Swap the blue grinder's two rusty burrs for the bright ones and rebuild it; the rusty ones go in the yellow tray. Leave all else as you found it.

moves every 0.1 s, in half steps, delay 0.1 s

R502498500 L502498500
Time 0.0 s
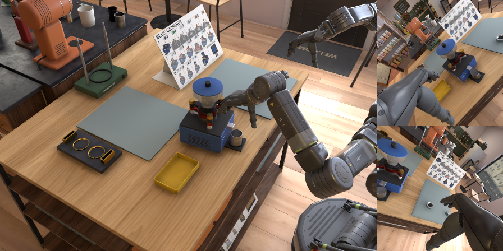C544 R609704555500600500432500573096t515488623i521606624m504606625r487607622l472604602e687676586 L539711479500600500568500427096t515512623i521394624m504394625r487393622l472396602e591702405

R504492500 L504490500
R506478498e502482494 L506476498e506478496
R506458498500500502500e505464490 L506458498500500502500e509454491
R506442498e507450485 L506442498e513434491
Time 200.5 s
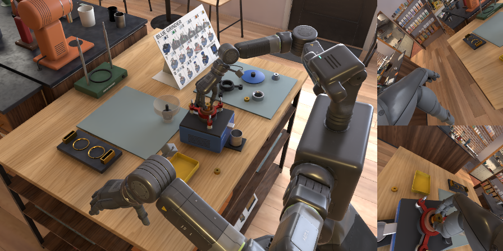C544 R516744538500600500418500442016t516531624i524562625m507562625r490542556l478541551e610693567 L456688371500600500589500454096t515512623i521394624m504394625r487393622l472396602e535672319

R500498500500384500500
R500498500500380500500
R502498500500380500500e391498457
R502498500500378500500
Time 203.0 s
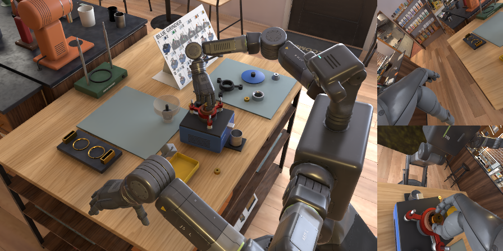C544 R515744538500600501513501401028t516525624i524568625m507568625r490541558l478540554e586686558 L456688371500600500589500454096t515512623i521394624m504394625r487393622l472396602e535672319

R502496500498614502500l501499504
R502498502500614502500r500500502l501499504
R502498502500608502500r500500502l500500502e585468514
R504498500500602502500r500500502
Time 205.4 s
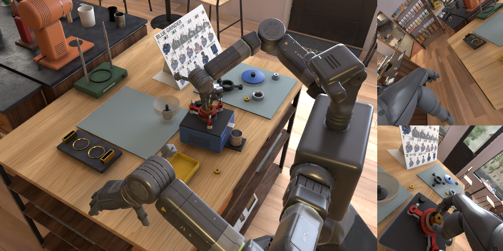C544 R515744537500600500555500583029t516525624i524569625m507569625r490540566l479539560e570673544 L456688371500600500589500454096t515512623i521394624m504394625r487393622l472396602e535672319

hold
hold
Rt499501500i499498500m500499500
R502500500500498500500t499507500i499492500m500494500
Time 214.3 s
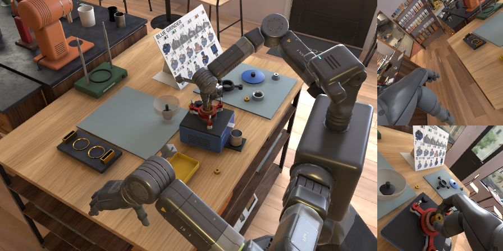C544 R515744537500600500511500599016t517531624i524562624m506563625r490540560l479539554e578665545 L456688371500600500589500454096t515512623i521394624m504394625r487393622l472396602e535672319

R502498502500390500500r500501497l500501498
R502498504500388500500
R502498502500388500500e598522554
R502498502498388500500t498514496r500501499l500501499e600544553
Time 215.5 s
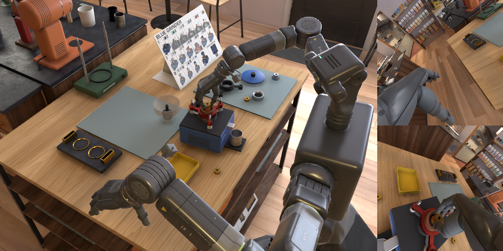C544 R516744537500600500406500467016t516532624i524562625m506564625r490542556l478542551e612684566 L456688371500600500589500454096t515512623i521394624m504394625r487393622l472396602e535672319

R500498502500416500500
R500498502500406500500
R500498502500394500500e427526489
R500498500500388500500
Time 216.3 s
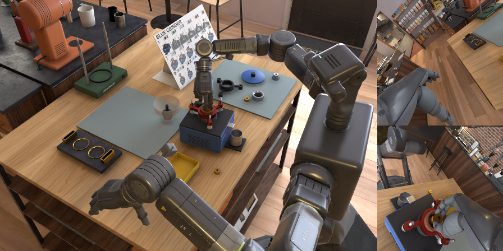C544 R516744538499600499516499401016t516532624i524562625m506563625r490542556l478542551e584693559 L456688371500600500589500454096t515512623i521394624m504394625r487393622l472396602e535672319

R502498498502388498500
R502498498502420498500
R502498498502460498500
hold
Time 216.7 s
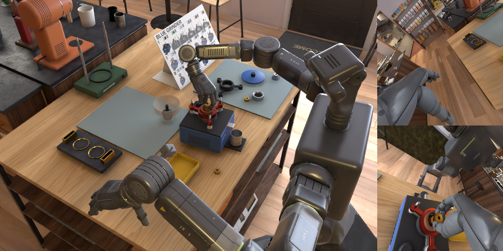C544 R515744538500600499564499423016t517531624i524562625m506563625r490542556l478542551e573693551 L456688371500600500589500454096t515512623i521394624m504394625r487393622l472396602e535672319

R504498500
Rt497514495m500493498r500501500
Rt498509497i499497499m500496498
R502498500502502500500t500501500i500499500m500499500r500499500
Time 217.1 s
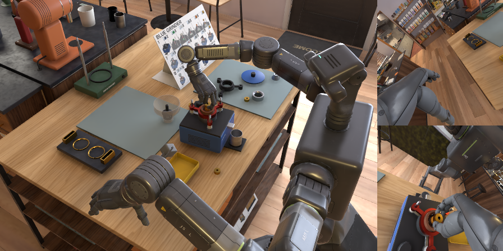C544 R515744538500600499565499424016t516531624i524562625m507563625r490543556l478542551e571693551 L456688371500600500589500454096t515512623i521394624m504394625r487393622l472396602e535672319

Rt500499500i500501500m500501500r500499500
R502498500502504500500t500499500i500502500m500502500
R502498500502518500500t500499500i500502500m500502500e513492507
R504500502502558500500t500498500i500503500m500503500
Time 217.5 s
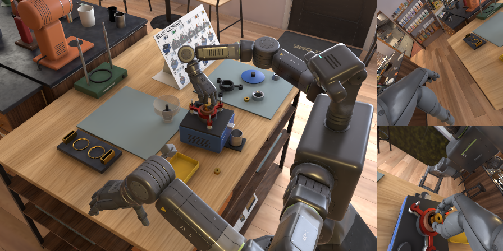C544 R515743537500600500562500421021t517528624i524564625m507565625r490542556l478542551e572693551 L456688371500600500589500454096t515512623i521394624m504394625r487393622l472396602e535672319

R504500504500594500500t500496500i500504500m500504500
R506498504500612500500e592496554
R504498502498600500500t499497500r500499502l500499501
R504496500498560502500r500499506l501498505
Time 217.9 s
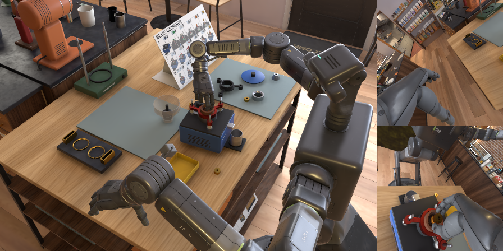C544 R516744538501600500501500400029t517525624i524568625m507569625r490542556l478541551e587692560 L456688372500600500589500454096t515512623i521394624m504394625r487393622l472396602e535672319

R502498500i500501500m500501500r500499505l500499504
Rt499500500i500501501l500499502
R500500502500500500500t499500500r500500502l501499504
Rr500500502l501499504
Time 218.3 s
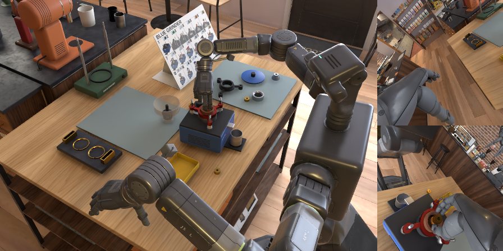C544 R515743537500600500491500400030t516524624i524569625m507570625r490541561l478540555e590692561 L456688371500600500589500454096t515512623i521394624m504394625r487393622l472396602e535672319

Rr500500502l501500504
Rr500500502
Rr500500502
R502498502r500500502
hold
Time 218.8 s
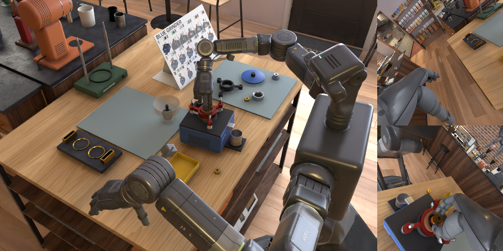C544 R516744538500600500491500400031t515524624i524569626m507570625r490541565l479539560e590693561 L456688371500600500589500454096t515512623i521394624m504394625r487393622l472396602e535672319

hold
R502500502t500504500i500494500m500496500
R502500502500498500500t500510500m500490500
Rt500510500i500493499m500489500
R502500502500500500500t500504500i500493500m500495500
R502500502t500503498i499497499m499498498
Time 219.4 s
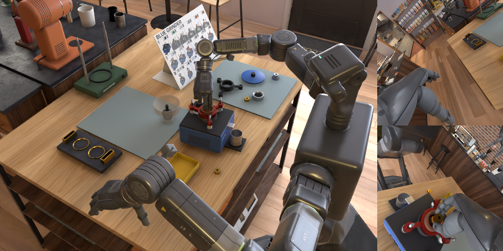C544 R516744538500600500492500400018t515530625i524563626m507564626r490541566l479539560e590693561 L456688371500600500589500454096t515512623i521394624m504394625r487393622l472396602e535672319

R502500502500498500500t501511496i499495498m499495497r500500498l500500498
R500500502500484500500t501519494i498492497m499491496r500500497
R500498502500470500500t501513496i499494498m500493497r500500497l501500497
R500498502500462500500r500500497
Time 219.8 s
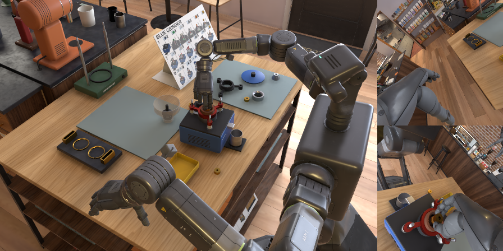C544 R516744538500600500498500400016t516531624i524562625m506563625r490540564l479539558e587693560 L456688371500600500589500454096t515512623i521394624m504394625r487393622l472396602e535672319

R502498502500460500500t500514496i499493498m500493497r500500497l501500498
R502496502500460500500t499512496i499494498r500500497l500500498e463494480
R502494502500462500500t499514496i499493498r500500497l500500498
R502488500500472500500t499512496i499494498l500500498
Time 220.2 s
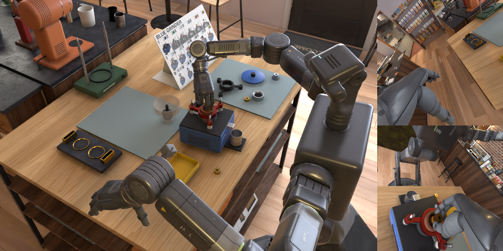C544 R516744538500600500522500402016t516531624i524562625m506563625r490540561l479539555e582693558 L456688371500600500589500454096t515512623i521394624m504394625r487393622l472396602e535672319

R502486500500484500500t499514496i499493498r500501497l500501498
R502488502t500512496i499494498l500501498
Rl500501498
Rr500501499
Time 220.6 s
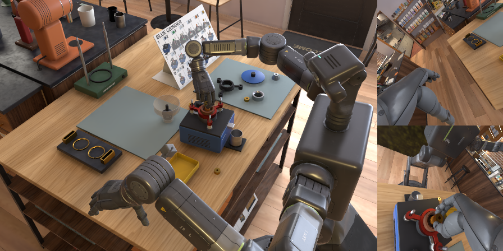C544 R515742538500600500535500406016t515531624i524562625m506563625r490541557l479540552e579692555 L456688371500600500589500454096t515512623i521394624m504394625r487393622l472396602e535672319

Rl500501499
hold
Rr499501499
hold
R502498498
hold
R502496500
hold
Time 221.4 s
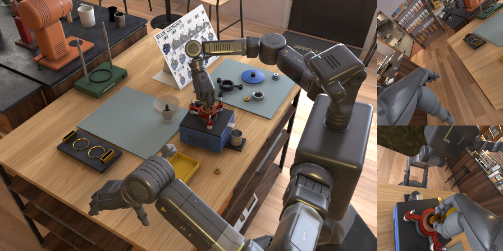C544 R515742537500600500535500406016t515531624i524561625m506563625r490542556l478542551e578692555 L456688371500600500589500454096t515512623i521394624m504394625r487393622l472396602e535672319

hold
hold
R502490502
R504478502500504502500
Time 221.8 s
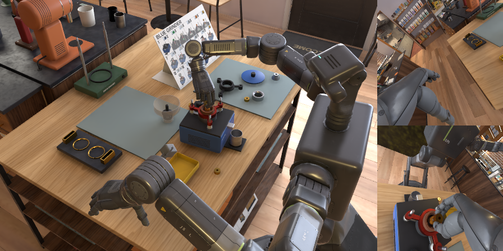C544 R515741538501600500535500406016t515531624i524561625m506563625r490542556l478542551e578692555 L456688371500600500589500454096t515512623i521394624m504394625r487393622l472396602e535672319

R504468504500522502500
R509468511500546500500
R518486533500568500500e571490535
R528508552500584500500e599500543
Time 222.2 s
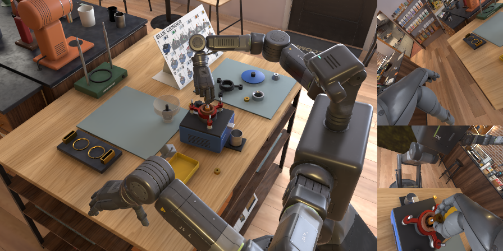C544 R516737540500600500508500400016t515531624i524561625m506563625r490542556l478542551e586690559 L456688371500600500589500454096t515512623i521394624m504394625r487393622l472396602e535672319

R534526564500592500500t501514496i499494498r500501500e613506543
R540538565500596500500t501516495i499493498m499491497e621516536
R544538561500596502500t501518494i498492497m499490496e626512530
R550542557500596502500e627516518
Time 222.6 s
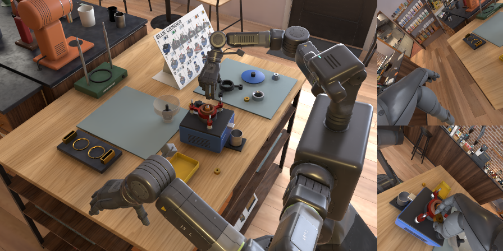C544 R522742551501600500454501411016t515531624i524561625m506563625r490543556l478542551e603691565 L456688371500600500589500454096t515512623i521394624m504394625r487393622l472396602e535672319

R555548546500596502500e625518510
R555552538500596502500t501519494i499492498e616518502
R554556528500594500500e602518495
R552558523500590500500e586518492
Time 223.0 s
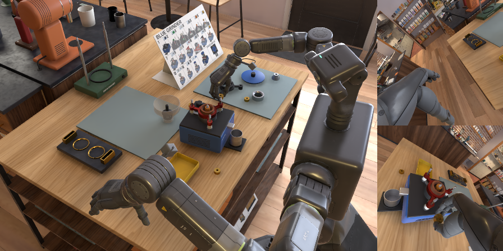C544 R533752560500600501410501457016t515531624i523561625m506563625r490543556l478542551e627694568 L456688371500600500589500454096t515512623i521394624m504394625r487393622l472396602e535672319

R549556515500586500500e569518487
R547554513500582502500
R547552509500580500500
R551556507500584500500
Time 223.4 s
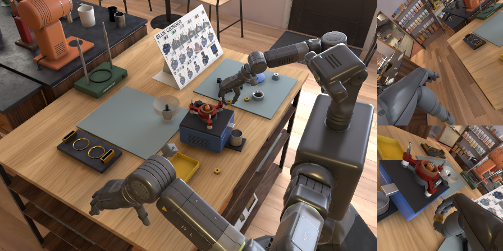C544 R543764563500600500401500514016t515531624i524561625m506563625r490543556l478542551e642698565 L457688371500600500589500454096t515512623i521394624m504394625r487393622l472396602e535672319

R550558505500588500500
R550560505500592500500
R542560505502590500500e472518508
R528558504502580500500
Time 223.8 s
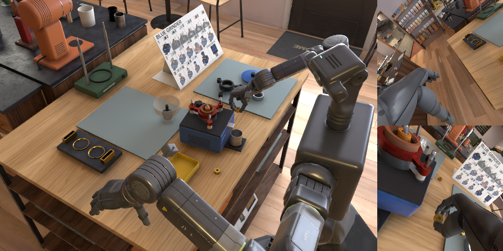C544 R554777563500600499431501572016t515531624i524561625m506563625r490543556l478542551e644702565 L457688371500600500589500454096t515512623i521394624m504394625r487393622l472396602e535672319

R514552503502564500500
R504538502500536500500
R500528502500514498500t500514496i499493498m500492497
R500520502t499512497i499494498m500493497
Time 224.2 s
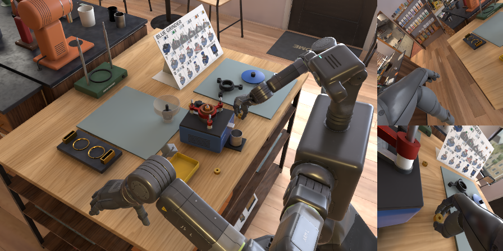C544 R556784564499600500454500589016t515531624i524561625m506563625r490543556l478542551e637705567 L456688371500600500589500454096t515512623i521394624m504394625r487393622l472396602e535672319

R500512502
R500506500500500500500t500513496
Rt501515496m500492497
Rt502517495i499493498m500491496
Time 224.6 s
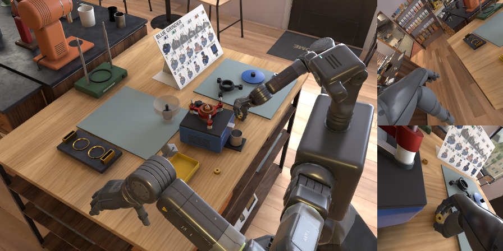C544 R556786564500600500455500589016t514531624i524561625m506563625r490543556l478542551e635706567 L457688371500600500589500454096t515512623i521394624m504394625r487393622l472396602e535672319

Rt502518494i499492498m500490496
Rt502517495i499493498m500491496
Rt501508498i499497499m500496498
R500504500500498500500t500499500i500501500m499500500
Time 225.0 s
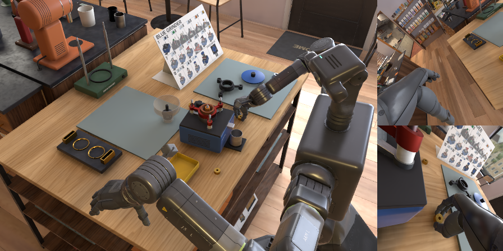C544 R556786564500600500455500589016t514531624i524561625m507563625r490543556l478542551e635706567 L457688371500600500589500454096t515512623i521394624m504394625r487393622l472396602e535672319

Rm500501500
R502502500500500500500t500498500i500502500m500501500
R502492502t500497500i500503500m500502500
R500474502t500496500i500504500m500504500
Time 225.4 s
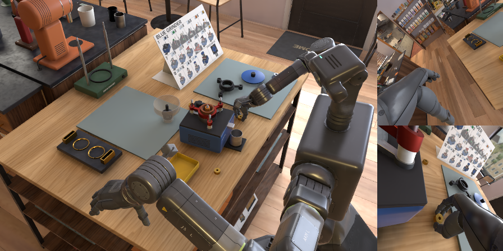C544 R556786563500600500455500589020t514529624i524563625m506565625r490543556l478542551e635706567 L457688371500600500589500454096t515512623i521394624m504394625r487393622l472396602e535672319

R494446498500496500500t501491500i500510500m500509500r500498503l501498502
R487424491500490500500t501487500i500515500m500514500r500497504l501498505
R473408482500486500500t501483500i500518500m500516500r500498507l500499504
R458400473500482500500t500484500i500516500m500515500l500499503e482472503
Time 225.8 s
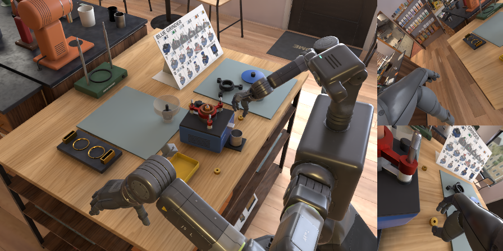C544 R554775563499600500451500587044t515518624i524576625m506577625r490541560l479540554e638704566 L457688371500600500589500454096t515512623i521394624m504394625r487393622l472396602e535672319

R450400467500480498500r500499503l500500502
R446398466500480498500t500495500r500500502
R443402464500480498500r500500502l501500502
R437406460500480500500
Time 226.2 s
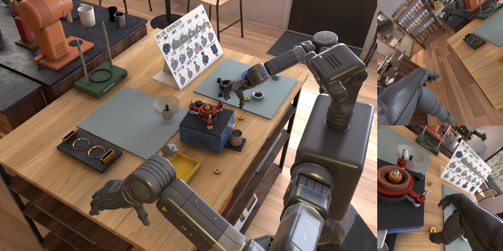C544 R544755556500600500440500580069t514504624i524589625m506589625r490540564l478539557e633698567 L456688371500600500589500454096t515512623i521394624m504394625r487393622l472396602e535672319

R429420453498480500500r500500502l500500502
R418436447498478500500r500500501e414462496
R414456444500480500500l500500501e407462492
R416474445500482500500
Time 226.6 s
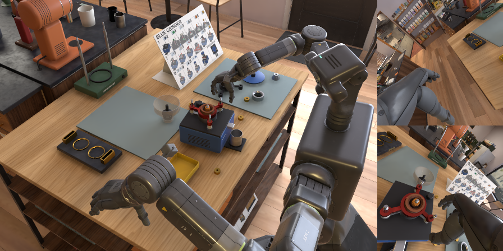C544 R530741546500600500429500571070t515504624i524589625m506589625r490540566l478539559e619692568 L457688371500600500589500454096t515512623i521394624m504394625r487393622l472396602e535672319

R431488455500486502500
R450496467500490502500
R473498482500494502500
R489498493
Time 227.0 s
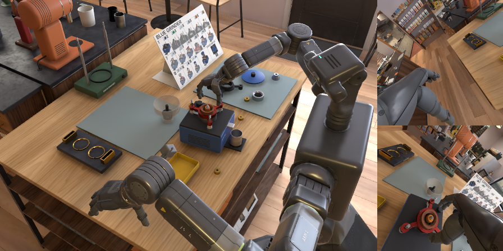C544 R516738537500600500423500564070t515504624i524589625m506589625r490540566l478539559e603688565 L456688371500600500589500454096t515512623i521394624m504394625r487393622l472396602e535672319

R500500500
hold
hold
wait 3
R500500502
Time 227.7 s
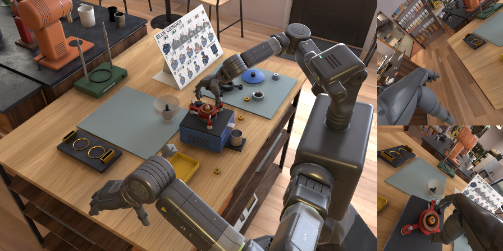C544 R516738537500600500423500564070t515504624i524589625m506589625r490540566l478539559e602688565 L456688371500600500589500454096t515512623i521394624m504394625r487393622l472396602e535672319

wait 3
R500514504
R496530506
R498542506
R498542502
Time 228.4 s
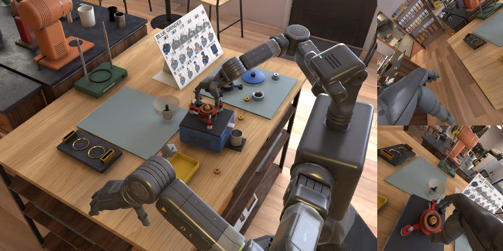C544 R515743538500600500423500564070t515504624i524589625m506589625r490540566l478539559e602690565 L456688371500600500589500454096t515512623i521394624m504394625r487393622l472396602e535672319

R502534502
R502522500
R502510500
hold
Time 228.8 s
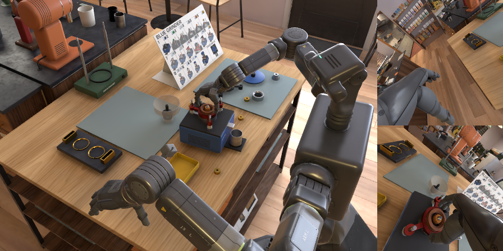C544 R515749538500600500423500564070t515504624i524589625m506589625r490540566l478539559e601693565 L456688371500600500589500454096t515512623i521394624m504394625r487393622l472396602e535672319

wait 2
R502500502500498500500t500506500i500495500m500494500
Rt500512500i500489500m500489500
Rt500512500i500488500m500488500
Rt500511500i500489500m500501500
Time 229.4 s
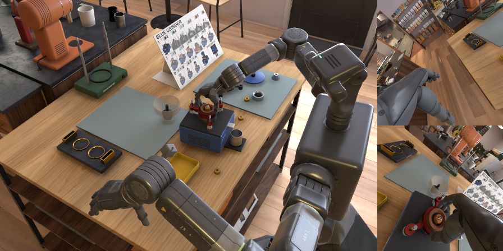C544 R515749538500600500422500563056t515511624i524581626m506585626r490540566l478539559e602693565 L456688371500600500589500454096t515512623i521394624m504394625r487393622l472396602e535672319

R502500502t501505500i499499500m500496499r500500499
Rt501508499i499499499m500495498r500501498l501500498
Rt501510499i499495499m500492499r500500497
Rt501511498i499492499r500500497l501500497
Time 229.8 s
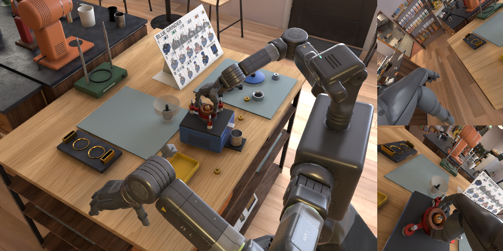C544 R516749538500600500422500563052t515514624i524581625m506581625r490541565l479539558e602693565 L456688371500600500589500454096t515512623i521394624m504394625r487393622l472396602e535672319

Rt501513499m500494500r500500497
R500496502t501514498i499491499m500494499l500501498
R502482502t501516498i499491499m500493499r500501498e502484500
R500464502t501517498i499490499r500501498l500501498
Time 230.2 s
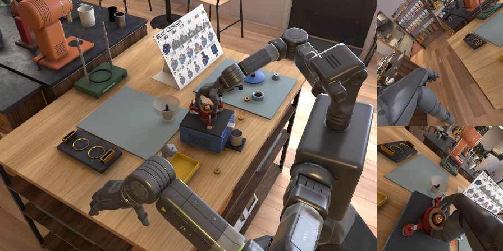C544 R516748538500600500422500563051t515514624i524580625m506580625r490541561l479540555e602692565 L456688371500600500589500454096t515512623i521394624m504394625r487393622l472396602e535672319

R500442500500502500500t501518497m500492498
R500430498500500500500t501519497i499489499r500501498
R497434490500488500500t501521497m500491498l500500499
R489446479500476500500
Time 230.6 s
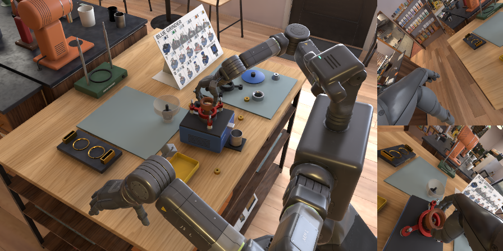C544 R515736537500600500421500561051t515514624i524580625m506580625r490542559l479541554e602687565 L456688371500600500589500454096t515512623i521394624m504394625r487393622l472396602e535672319

R475472458500466500500t501523496i499488498m500490498
R462494436498462500500e463492488
R457514425498460500500t502525495i499486498m500489497r500501499l500501499e453496485
R457522425500462500500
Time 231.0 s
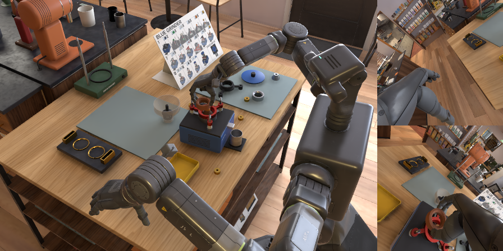C544 R510734528500600500410500543050t514514624i524579625m506580625r490542559l478541553e598686563 L456688371500600500589500454096t515512623i521394624m504394625r487393622l472396602e535672319

R461534428500462500500t503527494i498486498m499488497r500501498
R464546434500462502500t503528494i498485498l500500499
R466556440498462502500t503529494m500487497
R468562444498462500500
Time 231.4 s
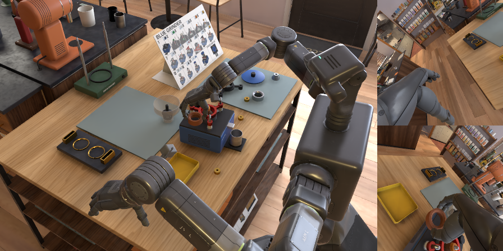C544 R500743512501600500401500515050t515514624i524579625m506580625r490543557l478541552e586690559 L456688371500600500589500454096t515512623i521394624m504394625r487393622l472396602e535672319

R468564444500462500500
R468564442500460502500e456532479
R468564442498460502500e458532477
R470562444498462502500e458532475
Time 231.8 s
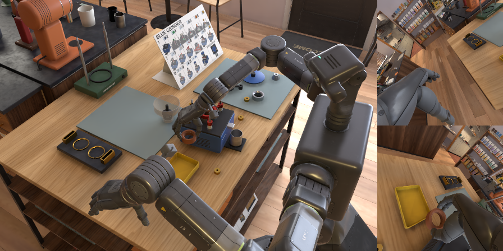C544 R494756501501600500401501488050t515514624i525579625m506580625r490543557l478541552e577697555 L456688371500600500589500454096t515512623i521394624m504394625r487393622l472396602e535672319

R472558448500466502500
R477552455500470502500
R482538465498476500500
R488526475498482500500
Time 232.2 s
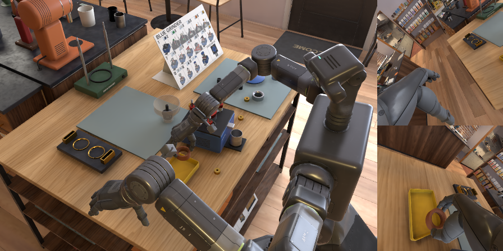C544 R488767491500600500406501467050t515514624i525579625m506580625r490543557l478541552e570703550 L456688371500600500589500454096t515512623i521394624m504394625r487393622l472396602e535672319

R495512486
R500502496
R502496502500500502500
hold
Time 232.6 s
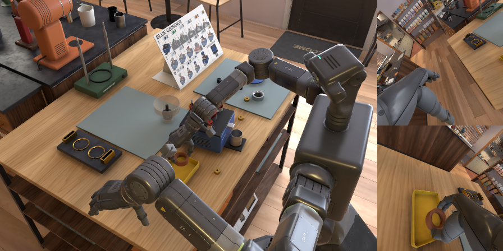C544 R487770489500600500407500463050t515514624i525579625m506580625r490543557l478541552e569704549 L456688371500600500589500454096t515512623i521394624m504394625r487393622l472396602e535672319

hold
R500516496500498500500
R497534492
R497550492
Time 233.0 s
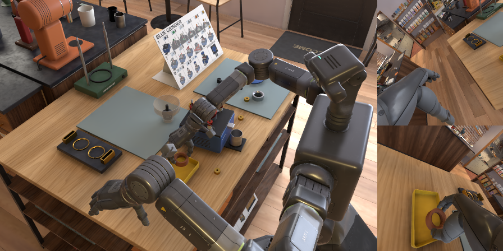C544 R487772489500600500407500463050t515514624i525579625m506580625r490543557l478541552e568705549 L456688371500600500589500454096t515512623i521394624m504394625r487393622l472396602e535672319

R500550498
R502544500e495520492
R502528502
R502510502
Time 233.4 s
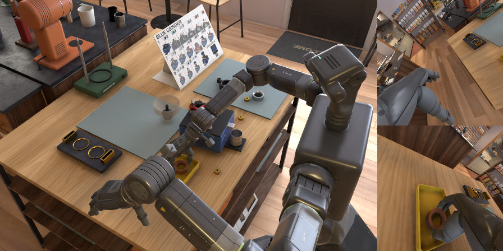C544 R487781488500600500407500462050t515514624i525579625m506580625r490543557l478541552e567711547 L456688371500600500589500454096t515512623i521394624m504394625r487393622l472396602e535672319

hold
hold
R502500500500498500500t501515498i499492499m500493499
Rt500499500i500499500m500499500
Ri500501500m500501500
